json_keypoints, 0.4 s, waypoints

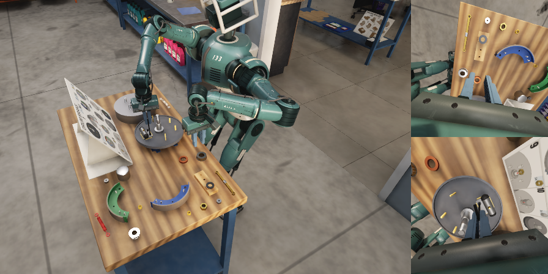R 481 61 139, 0 0 -100, 97 -24 0, 4. L 384 359 207, -1 -1 -100, 100 1 -1, 22. Base. Camera 767 1065 947, -38 -64 -67, -87 50 1
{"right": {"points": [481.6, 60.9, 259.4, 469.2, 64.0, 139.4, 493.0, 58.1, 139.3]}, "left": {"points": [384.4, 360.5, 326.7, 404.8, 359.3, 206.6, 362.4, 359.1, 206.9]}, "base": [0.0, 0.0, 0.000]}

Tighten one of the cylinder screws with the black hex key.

{"right": {"points": [483.0, 61.3, 264.8, 472.5, 59.0, 144.9, 492.2, 63.6, 144.7]}, "left": {"points": [384.6, 360.5, 326.5, 405.0, 359.3, 206.4, 362.6, 359.1, 206.7]}, "base": [-0.2, 0.0, 0.000]}
